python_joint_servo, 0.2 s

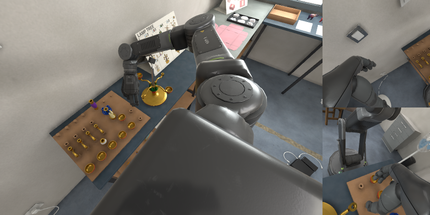R joints 79 61 -102 85 124 -78 -109, 372 -321 155, -1 0 -100, -55 83 0, 54, tips 15 12 124, 24 81 126, 6 81 125, -10 40 66, -21 39 59. L joints 101 44 -58 94 83 -115 46, 445 241 541, -26 0 -97, -97 0 26, 96, tips 15 12 123, 21 -106 124, 4 -106 125, -13 -107 122, -28 -104 102. Torso joints 382. Base. Head -55 57. Camera 33 -58 701, 31 -45 -84, -82 -58 0
right.servo_j([1.373, 1.068, -1.775, 1.488, 2.157, -1.356, -1.907])
right.gripper.move(0.054)
right.move_thumb(0.015, 0.012, 0.124)
right.move_index(0.024, 0.081, 0.126)
right.move_middle(0.006, 0.081, 0.125)
right.move_ring(-0.010, 0.040, 0.066)
right.move_little(-0.021, 0.039, 0.059)
left.servo_j([1.769, 0.774, -1.004, 1.635, 1.455, -2.010, 0.797])
left.gripper.move(0.096)
left.move_thumb(0.015, 0.012, 0.123)
left.move_index(0.021, -0.106, 0.124)
left.move_middle(0.004, -0.106, 0.125)
left.move_ring(-0.013, -0.107, 0.122)
left.move_little(-0.028, -0.104, 0.102)
torso.move(0.382)
base.move(0.000, 0.000, 0.000)
head.move(-0.958, 0.994)

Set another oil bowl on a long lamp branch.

right.servo_j([1.373, 0.815, -1.801, 1.337, 2.141, -1.428, -2.038])
left.servo_j([1.774, 0.773, -1.003, 1.632, 1.457, -2.014, 0.797])
torso.move(0.380)
